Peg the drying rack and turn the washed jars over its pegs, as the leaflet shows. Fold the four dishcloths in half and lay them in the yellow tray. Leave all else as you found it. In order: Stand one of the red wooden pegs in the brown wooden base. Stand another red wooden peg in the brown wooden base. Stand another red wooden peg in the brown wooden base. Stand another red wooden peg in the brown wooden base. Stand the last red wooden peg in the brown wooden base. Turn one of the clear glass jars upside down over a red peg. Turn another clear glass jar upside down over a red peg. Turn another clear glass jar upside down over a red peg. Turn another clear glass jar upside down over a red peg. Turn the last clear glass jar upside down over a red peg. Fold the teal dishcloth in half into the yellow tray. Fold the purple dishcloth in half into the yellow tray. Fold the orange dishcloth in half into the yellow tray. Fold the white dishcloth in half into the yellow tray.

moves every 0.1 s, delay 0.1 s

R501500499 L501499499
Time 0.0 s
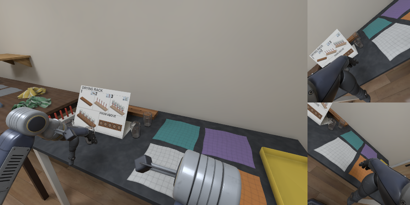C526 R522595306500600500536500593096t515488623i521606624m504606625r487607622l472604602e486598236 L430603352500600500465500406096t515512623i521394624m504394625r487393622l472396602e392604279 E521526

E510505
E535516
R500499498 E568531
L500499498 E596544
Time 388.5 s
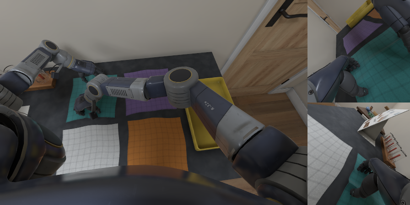C564 R421659312499600500400499491062t515509625i521584626m504586625r487587621l473588610e519584302 L416659360501600500400501491067t515495625i521413626m504411625r487411622l474413610e390584290 E506564

Rt500501500i500503500m500502500r500501500l500502499 Lt501486499i500505500m500505500r500507500l499503499
Rt500497500i500506500m500504500r500505500l500505499 Lt500491499r500507500l499504499
Rt500495500i500506500m500504500r500506500l500505499 Lt500494499i500504499m500504500r500507500l499505499
Rr500504500l500503499 Lt500496499r500506500l499504499
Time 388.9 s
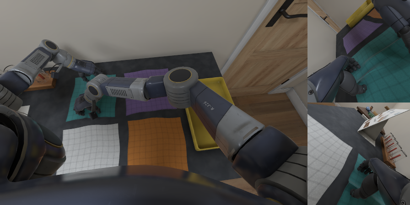C564 R421659312499600500400499491065t515507625i521586626m504588625r487587621l472589609e519584302 L416659360500600500400500491055t515487625i521417626m504417625r487417622l473417610e390584290 E506564

Rt501495499 Lt500496500l500503500
Rt501502500i500498500m500499500r500494500l500495501 Lt500497500i499500500r500501500l500501500
Rt501510500i500494500m500497500 Lt500501500i500496500m500497500r500495500l500495501
Rt501517499i500491500m500494500r500494500l500498500 Lt500505500i500493500m500493500r500490500l501492501
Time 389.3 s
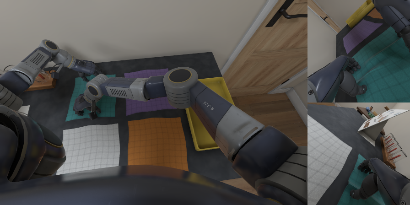C564 R421659312499600500400499491069t514506624i521590625m504590625r487589622l473588610e519584302 L416659360501600500400501491053t515488624i521420625m504419625r487423622l472421609e391584290 E506564

Rt501515499r500497500l499500499 L502502498t500506500i500493500m500492500r500490500l501492500
Rt501511500m500496500r500496500l499500498 Lt500506500i500494500m500493500
Ri500496500m500496500r500494500l499498498 Lt500506500l500497499
Rt500505500i500497500l500497498 Lt500506500i500499500m500497501
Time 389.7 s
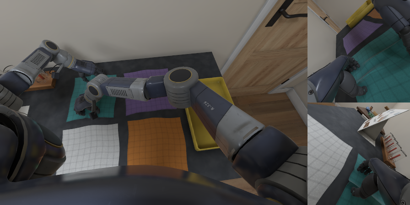C564 R421659312499600500400499491056t515513624i521583626m504584625r487583621l473582611e519584302 L416659360501600500400501491064t515491624i521412625m504412625r487412622l473412609e390584289 E506564

Rt500504500m500497500r500496500l500497499 Lt500506500
Ri500499500m500499500r500499500l500499500 Lt500504500i500503500m500501501r500501500l499500500
Rt501500500i500502500m500502500r500503500l500502501 Lt501500500i500501500m501500500r500503500l500501500
Rt500497500i500505500m500505500r500508500l500509500 Lt501491500i500504500m500502500r500505500l500503500
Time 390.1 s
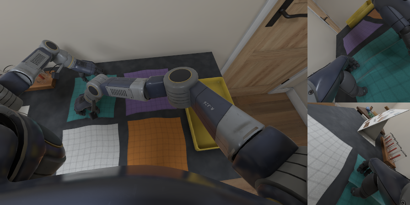C564 R421659312499600500400499491054t515512625i521580626m504581625r487577622l473579609e519584302 L416659360501600500400501491067t515493624i521412625m504411625r487412622l473412609e390584289 E506564

Rt500496500i500506500m500505500r500509500l500506500 Lt501483499i500507500m500505499l500502499
Rt500496500i500505500 Lt501481498i500509500m500506499
Rt501496500l500502500 Lt501485499i500506500m500506500r500503500l499501499
Rt501496500i500501500 Lt501490499i500504500m500505500r500506500l499504499
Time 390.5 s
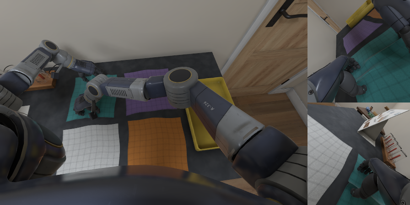C564 R421659312499600500400499491061t514509624i521586626m504586625r487586622l473586609e519584302 L416659360501600500400501491054t515486624i521419625m504415625r487416622l473416610e391584289 E506564

Rl500502500 Lt500497500m500504500r500507500l500506500
Rt501502500i500499500m500499500r500494500l500495500 Lt500499500m500503500r500504500l500504500
Rt501508500i500496500m500498500l500495500 Lt500503500i500499500m500499500r500498500l500498500
Rt501515499i500493500m500496500 Lt500508500i500496500m500497500r500493500l500493500
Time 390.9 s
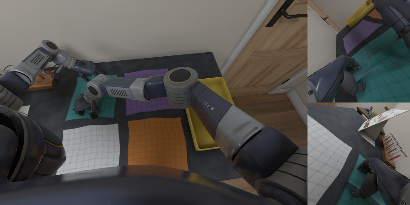C564 R421659312499600500400499491062t514509624i521587626m504586625r487587622l472588609e519584301 L416659360501600500400501491045t515480624i521421625m504419625r487423622l473421609e391584289 E506564

Rt501516499i500493500m500496500r500498500l500499500 Lt500510500i500494500m500496500r500493500l501495500
Rt501512499i500496500m500496500r500497500l500498500 Lt500511500l500496500
Rt501508500i500497500m500497500r500496500l500496500 Lt500510501i501495500l500498500
Rt501505500m500497500r500495500l500495500 Lt500509501i501496500
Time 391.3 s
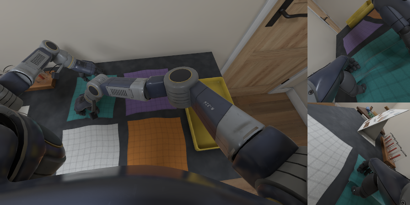C564 R421659312499600500400499491050t515516624i521581626m504582625r487580622l472582610e519584302 L416659360501600500400501491054t515486624i521417625m504416625r487416622l473415609e390584289 E506564

Rt500504500 Lt500509501l500499500
Rr500497500l500497500 Lt500509500i500501500
Rt500503500 Lt500509500
Rl500500499 Lt500501500r500504500l500505500
Rt501500500i500501500m500501500r500503500l500504500 Lt500492499i499504500m500502500r500505500
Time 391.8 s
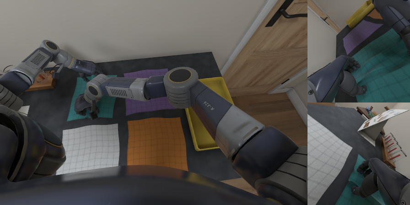C564 R421659312499600500400499491048t515516625i521580626m504579625r487575622l472576609e518584302 L416659360501600500400501491059t515489625i521415625m504416625r487416622l472413609e390584289 E506564

Rt501497500i500502500m500503500r500507500l500507500 Lt501484498i499508500m500504500l500504500
Rt501496500i500503500r500508500l500507500 Lt501481498i500510500m500506500r500503500l500502500
Rt501496500m500503500 Lt501487499i500507500r500503500l500503500
Ri500503500 Lt500496500i500507500m500505500r500505500l500506500
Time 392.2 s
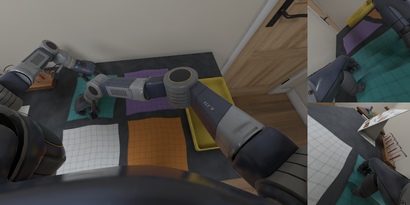C564 R421659312499600500400499491052t515514624i521581626m504581625r487581622l472583609e519584302 L416659360501600500400501491043t515477623i521419625m504419625r487421622l472419609e391584289 E506564

Rt501496500 Lt500502500m500505500r500507500l500507500
Ri500501500 Lt500503500
Rt501503500i500499500m500499500r500494500l500495500 Lt500503500i500504499m500501500r500502500l500502500
Rt501509500i500495500m500497500 Lt500507501i500502499m500498500r500497500l500496500
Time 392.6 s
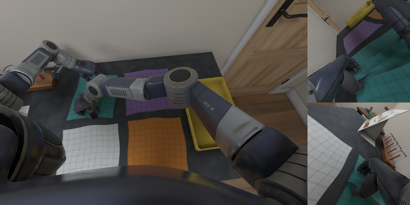C564 R421659312499600500400499491054t515513624i521583626m504582625r487583622l472584609e519584301 L417659360502600500400502491035t516473623i521421626m504425625r487428622l472426609e391584289 E506564

Rt501515498i500492499m500496499 Lt499511502i500499500m500495501r500492500l500492500
Rt501516498i500492499m500496499l500498500 Lt499512501i500497500r500492500l500492500
Rt501512499m500497500r500498500l500497500 Lt499513501m500495500
Rt501506499i500498500m500497500r500496500l500496500 Lt500513501m500496500
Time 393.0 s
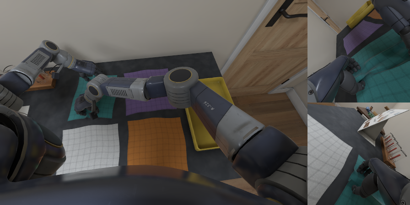C564 R421659312499600500400499491042t515520624i521576625m504579625r487577622l472579609e519584302 L416659360502600500400502491041t515478624i521421625m504422625r487421622l472419609e390584289 E506564

Rt501503500r500495500l500496500 Lt500512500m500496500
Rt500502500l500497500
Lt500511500m500501500
Rt500501500i501500500 Lt500498500i500501500r500505500l500505500
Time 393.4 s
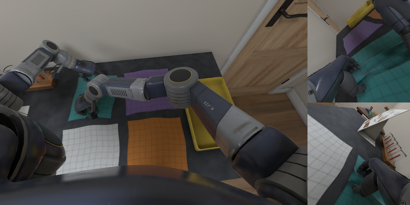C564 R421659312499600500400499491039t515522624i521575625m504576625r487573622l472575609e519584301 L416659360501600500400501491050t515484624i521420625m504419625r487419622l472417609e390584289 E506564

Rt500498500i500502500m500501500r500503500l500503500 Lt501488500i500505500m500503500
Rt500495501i500503501m500502501r500506500l500506500 Lt502480498i500509500m500504500
Rt500494501m499503501r500506500l500506500 Lt502478496i500510499m500506499
Ri500502500r500504500 Lt501484497m500506499r500503500l500503500
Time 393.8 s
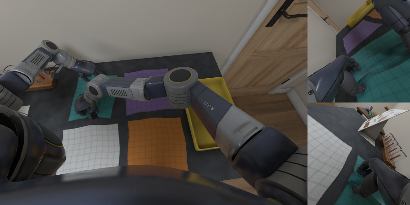C564 R421659312499600500400499491042t514520624i521576625m504577625r487575622l472577609e519584302 L416659360501600500400501491044t515481624i521424625m504420625r487424622l472422609e390584289 E506564

Rt501494501i500502500m500501500 Lt500496500m500506500r500505500l500505500
Lt499503502i500503500r500506500l500506500
Rt501493500 Lt499505502
Rt501492500 Lr500504500l500503500
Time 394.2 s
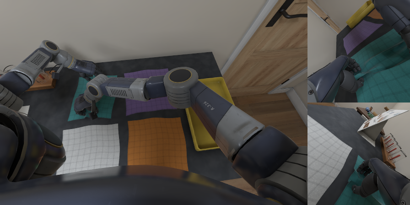C564 R420659312498600500400498491045t515519624i521578626m504578625r487579622l472580609e519584301 L417659360502600500400502491024t516467622i521429624m504425625r487428622l472426609e391584289 E506564

Rt501492500i500499500 Lt500504501m500503500l500503500
Rt501491501
Lt500504501i500499501
Lt500504501
Rt501491500
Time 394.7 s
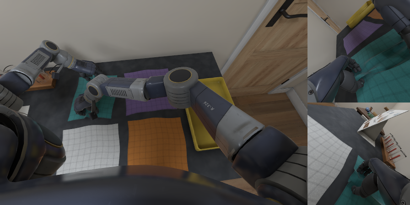C564 R420659312498600500400498491046t515517624i521578626m504578625r487579622l472580609e519584301 L417659360502600500400502491026t516470623i521430625m504426625r487433622l472431609e391584289 E506564

Lr500501500l500501500
hold
Lm500501500
Lr500501500
Rt501498501i500499500r500497500l501497500 Li500501500
R503502499500500499500t501508499i500495499m500497499r500494500l501494500 L500502499500500502500t500504501m500501500r500499500l501499500
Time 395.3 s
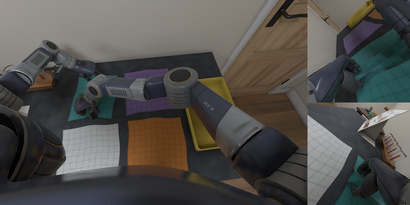C564 R420659312498600500400498491049t515515624i521578626m504578625r487579622l472580609e519584301 L417659360502600500400502491027t516471623i521430625m504428625r488434622l472432609e391584289 E506564

Rt501516498i500491499m500495499 Lt499503501i500503500m500504500r500498500l501498500
Rt501520496i500489498m500494499r500496500l500496500 Lt500497499m500501500r500500499l500501500
Rt501518496i500490498m500494499r500496500l500497500 Lt501488497i500507498m500502499r500502500
Rt501510498i500491499m500494500r500495500l500495500 Lt501482495i500510498m500503499
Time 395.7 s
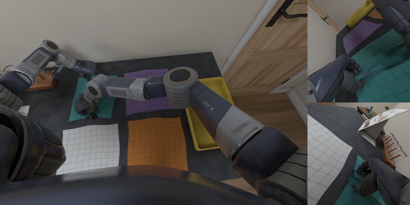C564 R421659312499600500400499491030t516528623i521572625m504574624r487573622l473574609e519584301 L417659360501600500400501491026t515472624i521431625m504431625r488433622l473431609e390584289 E506564

Rt500500501i500495500r500494500l500494500 Lt501488497i500509498l500501500
Rt500497502i500497500 Lt501492498i500509498m500503500r500502500l500502500
Rt499494502i500499500m500501500r500499500l500499500 Lt500496499i500507498m500503500r500503500l500503500
Rt499490503i500503501m500503501r500504500l500504500 Lt500499500i500506499
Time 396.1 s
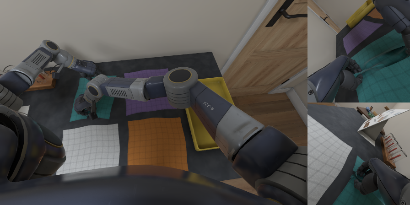C564 R421659312499600500400499491017t516535621i521567625m504568624r487567622l473569609e519584301 L417659360501600500400501491007t517457620i521436624m504433624r488435622l472433610e391584289 E506564

Rt499489502i500504501r500506500l500506500 Lt499502501i500502500r500502500l500502500
Rt500490502i500505501 Lt499505502i500500501m500502500r500502500
Rt500490501 Lt499506502i500499501l500502500
Rt500490501i500505500m500501500 Lt499506502i500498501
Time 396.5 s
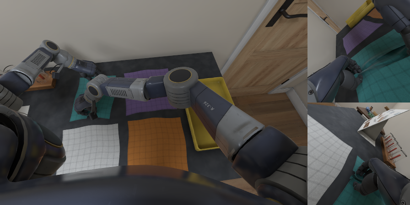C564 R421659312499600500400499491026t515528624i521569625m504570625r487571622l473573609e519584301 L417660360501600501400501491006t516458621i521440624m504434624r488438622l472436609e391584289 E506564

Rt500490501 Lr500501500
Rt500498501i501500500m500499500r500494500l500494500 Lt500503501
Rt501507499i500494499m500498499r500493500l500493500 Lt500503501i500498501m500501501r500499500l501499500
R502502499t501515497i500490499m500496499 Lt500505501m500501501r500497500l501497500
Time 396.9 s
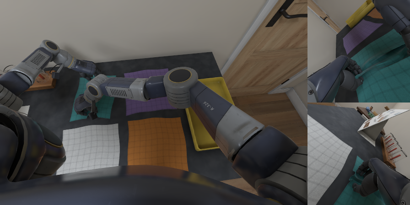C564 R421659312499600500400499491032t515525624i521572625m504571625r487571622l472572609e519584301 L417659360501600500400501491012t515464623i521439625m504435624r488440622l472438609e391584289 E506564

Rt502519495i499489498m500495499 Lt500505501i500498501m500502501l500497500
Lt500503501i500499501r500500499l500499500
Rt501509497i500493498m500496499r500498500l500497500 Lt500498500i499500500m500501500r500505500l500504500
Rt500503500i500495499m500497500r500497500 Lt501490497i500504499m500503499r500505500l500505500
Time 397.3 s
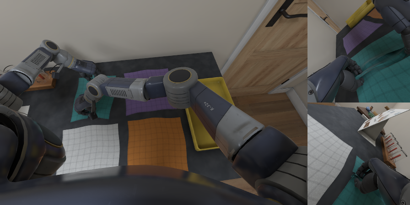C564 R421660312499600500400499491008t517541620i520563624m504565624r487565622l472567609e519584301 L416659360501600500400501491014t515467624i521440625m504436625r488437622l472435609e391584289 E506564

Rt499499501r500497500l500497500 Lt501484495i500507497m500504498
Rt500498502i500497500r500497500l500498500 Lt501487496i500507498
Rt500502500i500495499m500498500r500497500l500498500 Lt501490496i499508498m500504499
Rt500503499i500495499l500498500 Lt501491496l500501500
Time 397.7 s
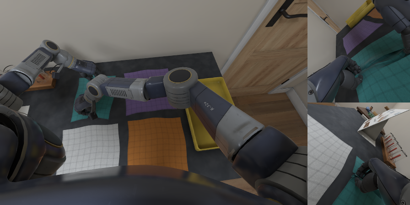C564 R421660312499600500400499491006t516542621i521562624m504563624r487561622l472563609e519584301 L417659360501600500400501491003t516457621i521442624m504437624r488442622l472440609e391584289 E506564

Rt501507497i500492498m500497499r500498500l500498500 Lt500491496i500508497r500501500
Rt501508497m500497499l500498500 Lm501505498l500501500
Ri500493498r500499500 Lt500491497l500501500
Ri500493498m500498500r500499500l500499500 Lm500503499r500501500
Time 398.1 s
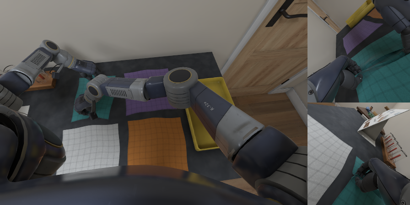C564 R421660312499600500400499491001t516544620i521560624m504560623r487559622l472561609e519584301 L416659360501600500400501491000t517456621i521442624m504439624r488443622l472441609e391584289 E506564

Rt501506498i499492498m500498500r500498500l500499500
Rt501507498m500498500l500498500 Li499509497
Ri499491498m500498500 Lm500504499r500501500l500501500
Rt501508497r500499500
Ri500490497m500497500r500498500l500498500 Lt500491496
Rt501509497 Li500510497
Rm500497499r500498500
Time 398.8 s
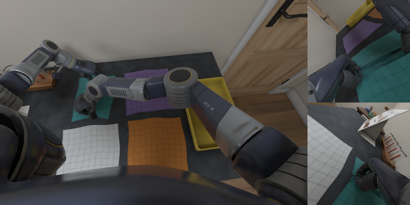C564 R421659312499600500400499491000t516545621i521559625m504557624r487555622l472557609e519584301 L416659360501600500400501491000t517455621i521441625m504440624r488444622l472443609e391584289 E506564

Ri500490497m500497499l501499500
Rt501510496i499489497r500499500l501499500 Lr500501500
R502501498500500499500m500497499r500499500 L500501498t500490496
R502499498m500497499r500499500l500499500 L500499498
R502497499t501511496i500488496m500496499r500499500l500498500 L500497498l500501500
R502495499r500499500 L501495498500500501500
